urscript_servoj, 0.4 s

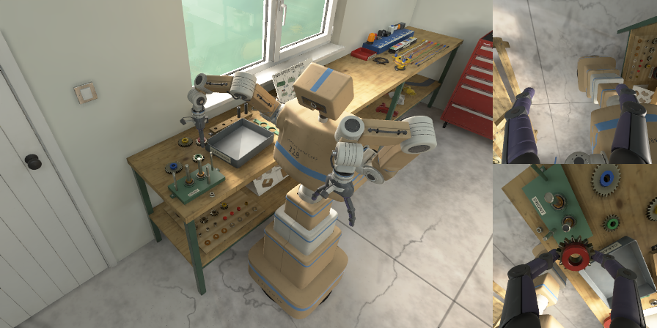R joints 140 -10 110 108 64 41 -69, 331 -451 238, 0 0 -100, -50 -86 0, 48, tips 0 -32 145, 0 33 146. L joints 165 23 -133 98 -84 61 -129, 329 281 366, 0 0 -100, 0 -100 0, 126, tips 0 75 146, 0 -74 147. Torso joints 451. Base. Camera 990 575 1151, -51 -55 -66, -73 68 0
servoj([2.4383, -0.1797, 1.9180, 1.8863, 1.1215, 0.7155, -1.2013]) # right
rq_move(159) # right
set_thumb([0.000, -0.032, 0.145]) # right
set_index([0.000, 0.033, 0.146]) # right
servoj([2.8750, 0.4095, -2.3245, 1.7119, -1.4636, 1.0706, -2.2452]) # left
rq_move(0) # left
set_thumb([0.000, 0.075, 0.146]) # left
set_index([0.000, -0.074, 0.147]) # left
set_torso([0.451])
set_base([0.000, 0.000, 0.0000])

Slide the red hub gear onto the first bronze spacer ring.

servoj([2.4423, -0.1820, 1.9137, 1.8914, 1.1225, 0.7174, -1.2051]) # right
rq_move(188) # right
set_thumb([0.000, 0.003, 0.131]) # right
set_index([0.000, -0.017, 0.121]) # right
servoj([2.8793, 0.4133, -2.3212, 1.7183, -1.4646, 1.0703, -2.2411]) # left
set_base([0.054, 0.000, 0.0014])
